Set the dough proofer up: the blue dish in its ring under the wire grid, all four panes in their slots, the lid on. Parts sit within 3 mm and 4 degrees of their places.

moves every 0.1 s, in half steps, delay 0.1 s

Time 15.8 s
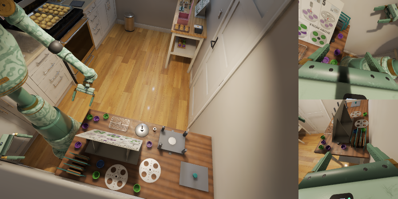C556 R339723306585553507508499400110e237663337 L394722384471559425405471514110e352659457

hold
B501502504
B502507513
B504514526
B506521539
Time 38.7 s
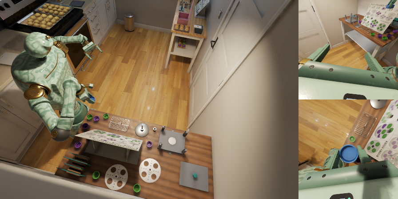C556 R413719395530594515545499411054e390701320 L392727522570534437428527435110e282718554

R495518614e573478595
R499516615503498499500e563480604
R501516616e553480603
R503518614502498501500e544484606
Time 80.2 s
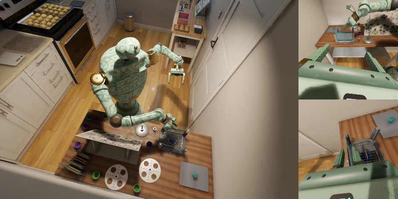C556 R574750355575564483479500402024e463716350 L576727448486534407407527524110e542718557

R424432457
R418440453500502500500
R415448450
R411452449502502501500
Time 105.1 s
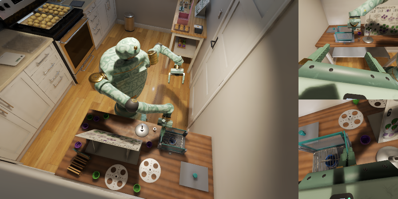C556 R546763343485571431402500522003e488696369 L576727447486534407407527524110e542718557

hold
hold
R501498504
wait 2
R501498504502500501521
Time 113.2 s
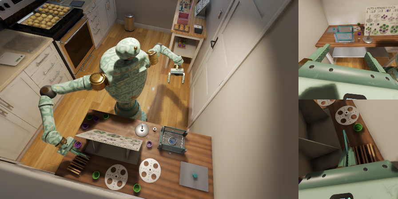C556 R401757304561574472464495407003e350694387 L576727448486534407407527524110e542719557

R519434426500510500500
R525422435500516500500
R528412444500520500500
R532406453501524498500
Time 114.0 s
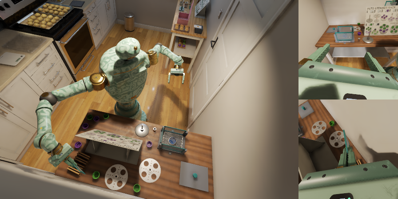C556 R413722281551575457439496421003e358691372 L576727448486534407407527524110e542719557

R543406478503534499500
R544416487503536499500
R547428496502536501500
R550444508500536500500e530494465
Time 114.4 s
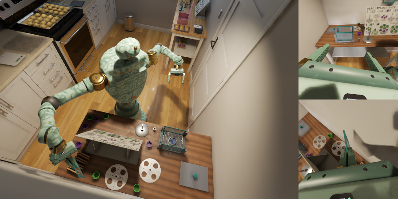C556 R422703277540575447421498438003e364691363 L576727448486534407407527524110e542719557

R550462520501538498500e526490471
R552482535503538499500e522492478
R552498546503536499500e521494479
R552504554502536501500e524494478 Le502498501
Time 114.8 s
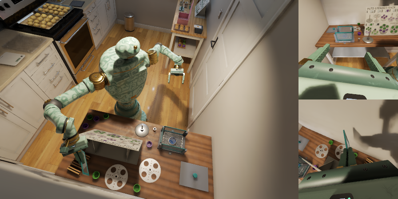C556 R433697283524576439407499462003e370690357 L576727448486534407407527524110e542718557

R549504558504536501500
R544496560504536499500
R539492563504536499500
R534490565503536499500
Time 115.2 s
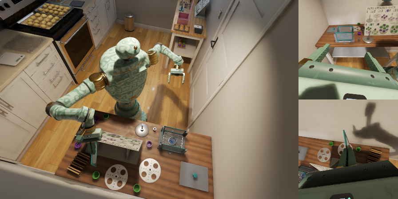C556 R443697295508577436401500488003e376688352 L576727448486534407407527524110e542718557

R530488562503534499500e542460480
R523490552504528499500e533452488
R515492538504520501500e523456495
R506498521502510501500e515474499
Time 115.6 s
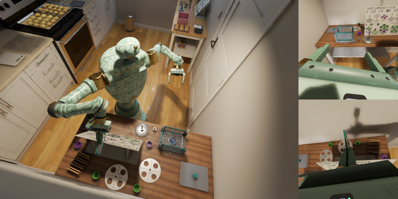C556 R448695307494578437401501511003e384681348 L576727448486534407407527524110e542717557

hold
hold
hold
R500498500
B503503503
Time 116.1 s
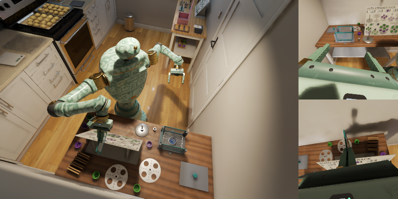C556 R449695308492578438401501513003e386678347 L576727448486534407407527524110e542718557

B507509508
B512516514
B517523520
B521529525
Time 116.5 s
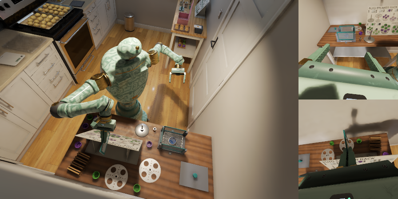C556 R456695308494578438401501511003e392678346 L580726450488534407406527522110e544718559

B525534529
B528538533
B530541536
B531544538
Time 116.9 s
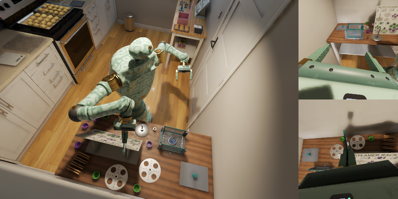C556 R486695308499578437400501503003e420678341 L598727460496534406405527514110e553718566

B532545539
B533545539
B532544538
B530542536
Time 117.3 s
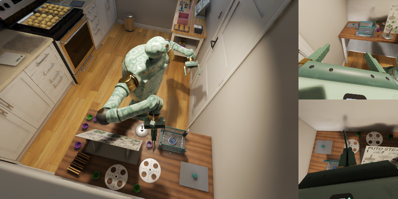C556 R528694313506578438400501491003e457678337 L621727477507534406404527503110e564718576

B528539534
B526535531
B523531526
B518525521
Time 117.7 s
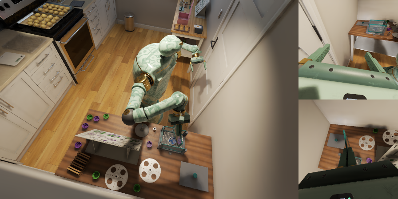C556 R563694321512578438402501481003e491678338 L640727493516534407404527493110e573718587

B513518516
B508511510
hold
hold
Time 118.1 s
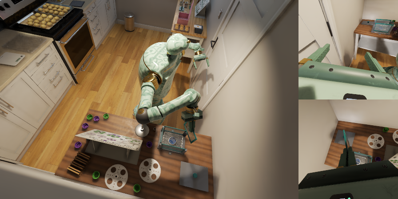C556 R581694327515578439403501476003e507678340 L648727503521534408404527488110e577718592

hold
hold
hold
R506516502500504500500
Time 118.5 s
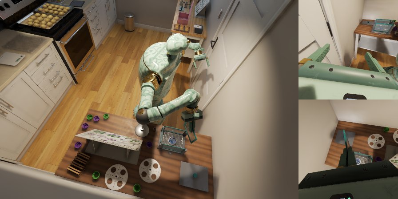C556 R580694326516578439403501476003e507678340 L648727502521534408404527488110e577718592

R510534503500510500500e511496499
R518558508502518501500e523490499
R525576512502524501500e537492497
R528588511502528501500e547490498
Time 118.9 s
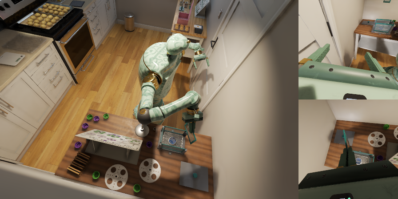C556 R582701327511578439401501483003e510677340 L648727502521534408404527488110e577718592

R528592511503528499500e554490501
R528592511503528499500e561498501
R527592513503528499500e566502502
R525590512502526501500e566504504
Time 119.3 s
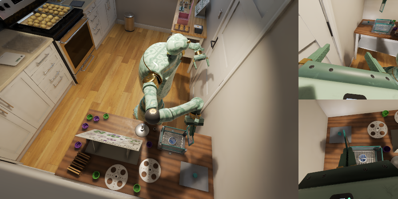C556 R589721329498579439400501504003e521675340 L648727502521534408404527488110e577718592

R522584511502520501500e556514503
R515568507503514499500e539522502
R507546504503508499500e521516500
R501524503e510504501
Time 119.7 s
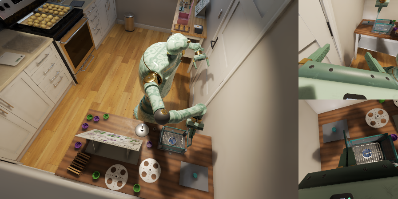C556 R593739331488580441402500520003e533678340 L648727502521534408404527488110e577718592

Re502500501
hold
hold
hold
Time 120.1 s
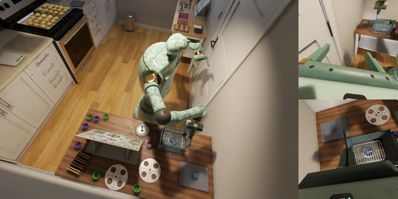C556 R594742332487580441402500521003e535679341 L648727502521534408404527488110e577718592

hold
R500504500496500499500
R502510501
R502514501
R500512500
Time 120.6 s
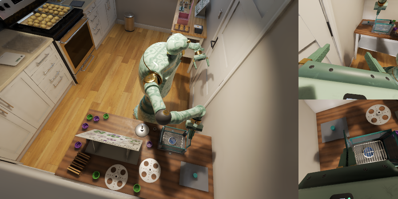C556 R594743332488579440402501521003e535679341 L648727502521534408404527488110e577718592

R497510495
R498510493498500499500
R499510497494500500500
R500512506489500501500
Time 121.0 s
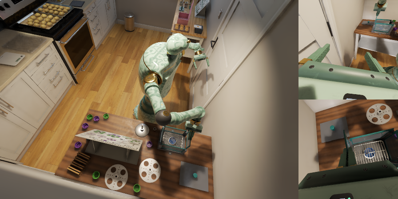C556 R594746331488579439402501521003e535681340 L648727502521534408404527488110e577718592

R501522509489500503500e529502507
R501540509491500503500e537504510
R502562507e532522506
R501574504
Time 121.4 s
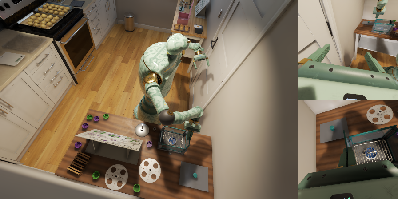C556 R594753332486574434402501521003e541682342 L648727502521534408404527488110e577718592

R499564502
R499544502
R499520502
R499506502500500500500
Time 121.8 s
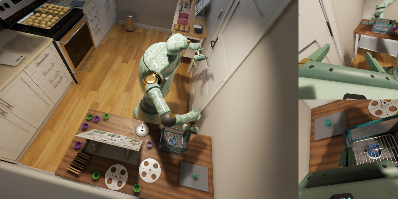C556 R594765332486574434402501521003e544689342 L648727502521534408404527488110e577718592

hold
hold
R499498502500500500540
R499498502500500500540
R499498502500500500537
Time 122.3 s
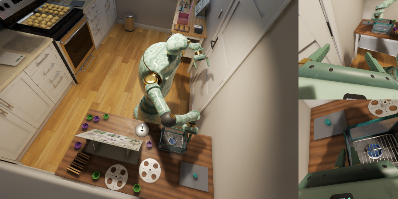C556 R594765333486573434402501521033e544689342 L648727502521534408404527488110e577718592

R500500500
hold
hold
R500488500
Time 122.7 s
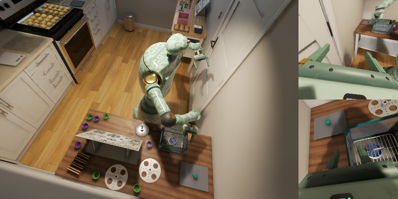C556 R594765333486574434402501521055e544690342 L648727502521534408404527488110e577718592

R500466500
R501446496500498500500
R501432490500494500500
R501438477498484499500
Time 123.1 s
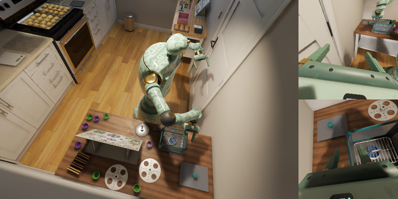C556 R594757332487574433402501520055e543686342 L648727502521534408404527488110e577718592

R504456461498474499500
R506476449498466499500
R507490446498462499500
R507500446498462499500
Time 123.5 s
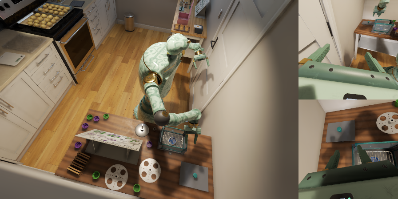C556 R596749324501573432400502500055e533681340 L648727502521534408404527488110e577718592

R507506446498462499500
R507510446498462499500
R509514446498460499500
R508516448499460497500
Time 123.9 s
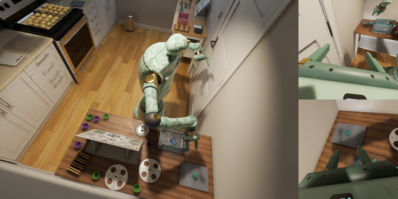C556 R597750312520572434404501472055e521685338 L648727502521534408404527488110e577718592

R506518447499460497500
R506520447499462497500e461514502
R506522447497462497500e470508503
R506522449498460499500e476510503
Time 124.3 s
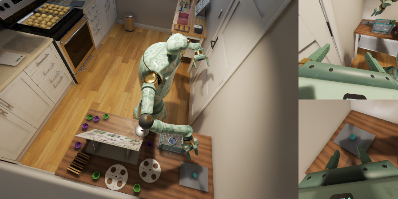C556 R599754301539571441416502446055e511689338 L648727502521534408404527488110e577718592

R506524449498460499500e489510501
R506524449498460499500e498514499
R508524450498460499500e504518499
R506524454501464498500e513522498
